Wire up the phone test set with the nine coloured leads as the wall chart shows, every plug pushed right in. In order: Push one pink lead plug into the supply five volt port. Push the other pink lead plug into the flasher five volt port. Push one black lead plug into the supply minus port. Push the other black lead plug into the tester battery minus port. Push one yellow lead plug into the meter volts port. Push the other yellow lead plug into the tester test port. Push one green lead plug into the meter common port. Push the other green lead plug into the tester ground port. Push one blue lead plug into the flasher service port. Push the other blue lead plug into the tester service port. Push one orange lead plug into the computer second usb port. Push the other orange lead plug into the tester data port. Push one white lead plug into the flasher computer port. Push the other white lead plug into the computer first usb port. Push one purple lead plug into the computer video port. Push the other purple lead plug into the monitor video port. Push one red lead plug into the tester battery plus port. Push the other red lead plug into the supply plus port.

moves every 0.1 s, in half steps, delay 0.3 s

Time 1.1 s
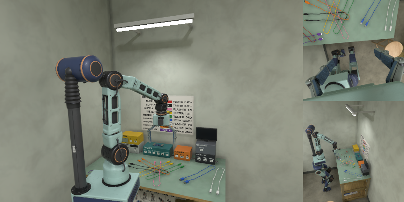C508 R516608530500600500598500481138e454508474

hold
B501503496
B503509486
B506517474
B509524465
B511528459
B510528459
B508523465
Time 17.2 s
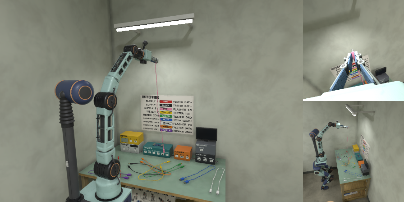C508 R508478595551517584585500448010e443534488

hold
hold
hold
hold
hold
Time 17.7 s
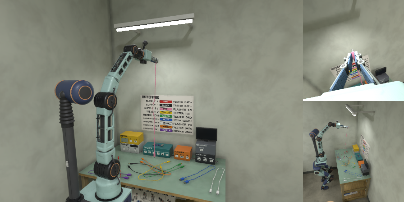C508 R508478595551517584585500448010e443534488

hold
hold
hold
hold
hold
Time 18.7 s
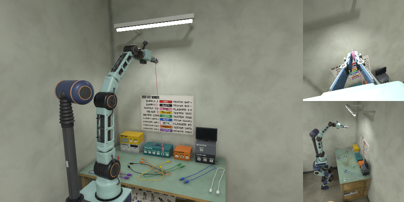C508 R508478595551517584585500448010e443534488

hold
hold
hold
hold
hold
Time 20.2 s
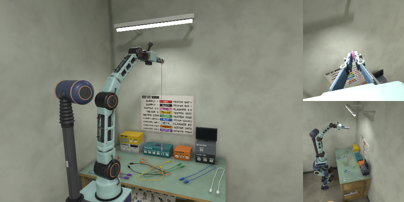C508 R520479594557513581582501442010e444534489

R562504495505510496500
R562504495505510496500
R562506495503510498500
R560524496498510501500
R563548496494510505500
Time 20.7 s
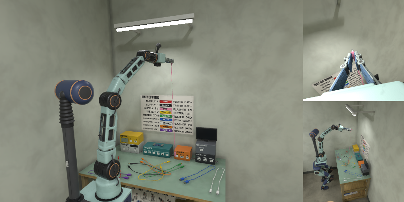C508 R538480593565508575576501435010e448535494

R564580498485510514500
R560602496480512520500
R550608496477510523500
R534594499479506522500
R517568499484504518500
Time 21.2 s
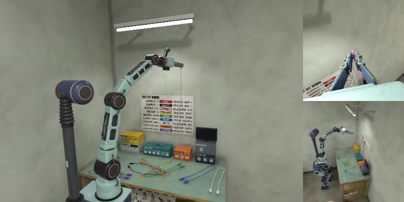C508 R555490592571514569570501428010e453536499

R506544501490502513500
R499526498493500508500
R500520500495500506500
R500520500495500506500
R500518500495500506500
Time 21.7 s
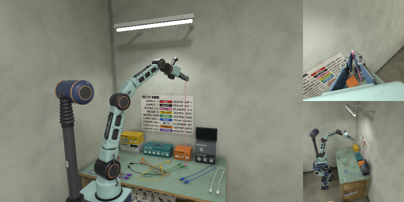C508 R563512592570537561565500424010e458538504

R500518500495500506500
R498522501493498508500
R486536501489498511500
R467548500484496518500
R444568503478492524500
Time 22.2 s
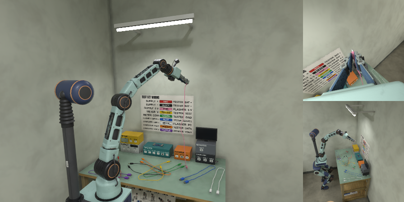C508 R563518592568544559565501424010e460539505

R428588505472490529500
R419598507467488533500
R417600507467488533500
R416602510469486529500
R413602512471486525500
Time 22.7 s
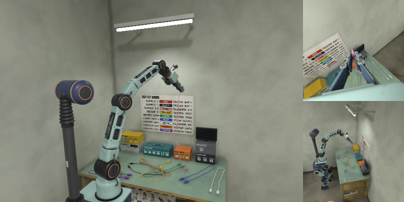C508 R552534592555564553569500428010e460539507

R414600516476484521500
R414602519481484518500
R413600522486482511500
R411600526491482507500
R412598530492482506500
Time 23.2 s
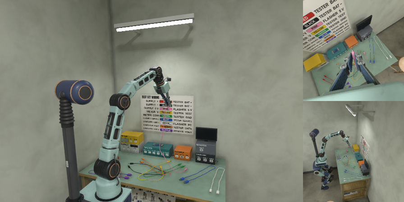C508 R529561596531587538578500437010e457539509

R413598532494482505500
R416598535495482504500
R417596537497482502500
R417598540498482501500
R416598542500484500500
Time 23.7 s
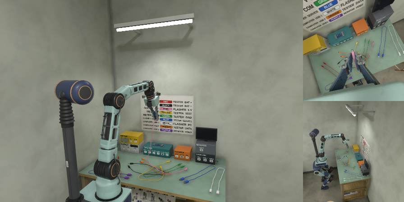C508 R503591604518592534588500453010e449537504

R419596545500486500500
R423596550500488500500
R423598555501490502500
R426594558501492502500
R428596561500494500500
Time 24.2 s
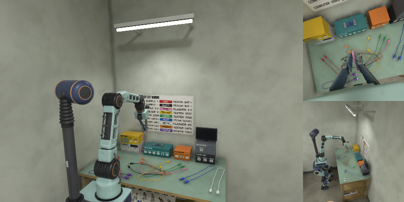C508 R481618616513593534594499466010e447538510

R432596566
R437594569
R444592571503500500500
R453590577503504500500
R466584580503506500500
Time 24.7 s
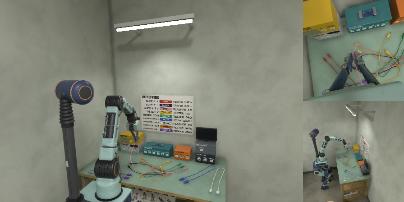C508 R463641631511593534596500471010e446544525

R471584583503508500500
R481580583503510500500
R495566578
R509548567
R516530553503502500500
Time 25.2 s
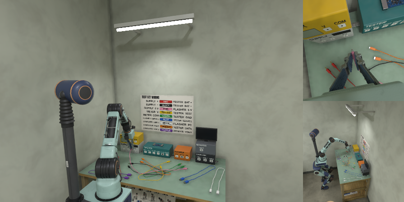C508 R451666652511593534594500467010e441561549

R516516541
R512504521
R506500508
hold
R501500502
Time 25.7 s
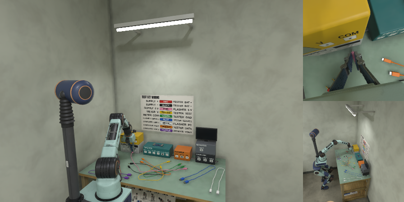C508 R452679668512593534593501464010e441580563

hold
hold
hold
R501500502
R502500506
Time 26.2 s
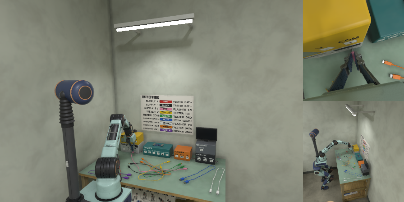C508 R453678669512593535593501464010e441580563

R503500508
R503498508
R500500500
hold
hold
hold
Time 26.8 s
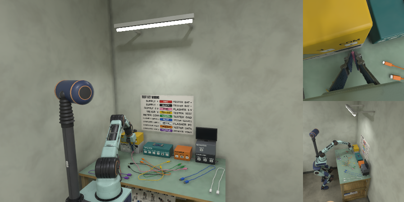C508 R453678670512593534593501464010e442581564

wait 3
R503500500
R502500503
R505500506
R503500508
R503500508
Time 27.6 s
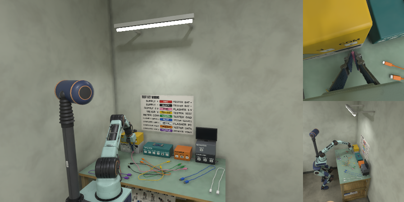C508 R453678670512593535593501464010e442581564

hold
hold
hold
R505500506
R506500511
R507500515
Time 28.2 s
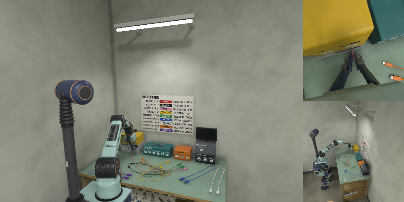C508 R453678670512593534593501464010e442582564

R508500517
R509500518
R510500523
R509500521
R510500523
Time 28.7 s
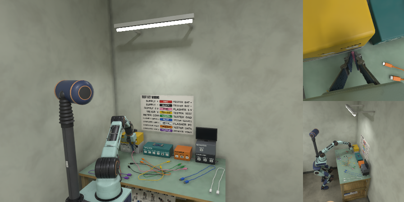C508 R454678671512594533593501464010e442584565

R510500525
R511500527
R511500524
R509500521
R507500515
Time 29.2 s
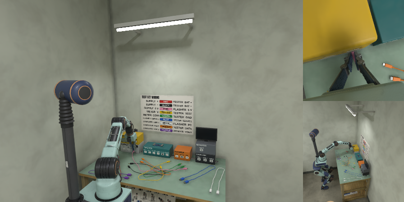C508 R454678672512594531593501463010e443587566

R506500511
R505500506
R504500505
hold
hold
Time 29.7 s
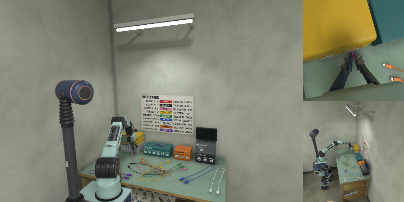C508 R454678672512594533593501464010e443585566

R500500500500500500500
hold
hold
hold
R500500500500500500510
hold
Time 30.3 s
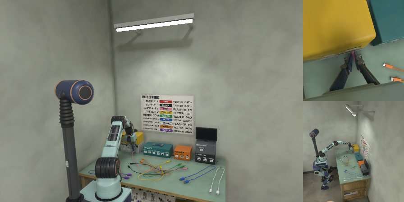C508 R454678672512593534593501464010e443584565

hold
hold
R500498500
R498484491502500499500
R497466480
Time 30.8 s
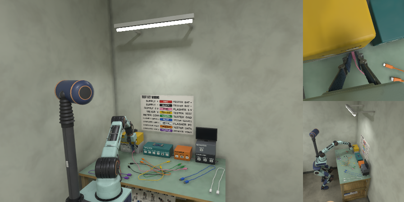C508 R454678672512593534593501464020e443584565

R515450458502506499500
R540450438500514500500
R570468430498520501500
R594488432496526501500
R606502435494528502500
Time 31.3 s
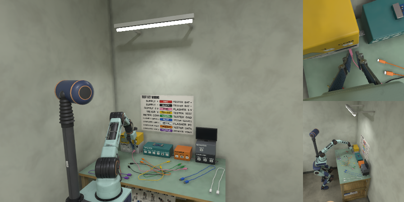C508 R456671666514593535592501461020e442576561

R608502434497528502500
R605500433498528501500
R605500433496528501500
R606500435496528501500
R606500435498528501500
